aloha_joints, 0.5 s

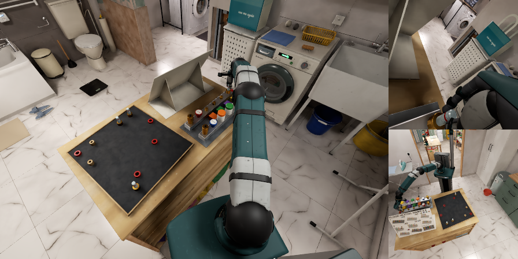R joints 26 68 44 31 0, 775 -326 101, 0 0 -100, 90 -43 0, 0, tips 6 37 124, 23 54 126, 7 45 69. Torso joints 713. Base. Head -18 52. Camera 12 149 778, 59 -19 -79, -31 -95 0
[0.447, 1.187, 0.771, 0.533, -0.001, 0.00, 0.006, 0.037, 0.124, 0.023, 0.054, 0.126, 0.007, 0.045, 0.069, 0.713, 0.000, 0.000, 0.000, -0.317, 0.904]

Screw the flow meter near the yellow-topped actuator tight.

[0.448, 1.185, 0.775, 0.532, -0.001, 0.00, 0.017, 0.047, 0.120, 0.019, 0.044, 0.121, 0.007, 0.045, 0.069, 0.713, 0.000, 0.000, 0.000, -0.316, 0.905]
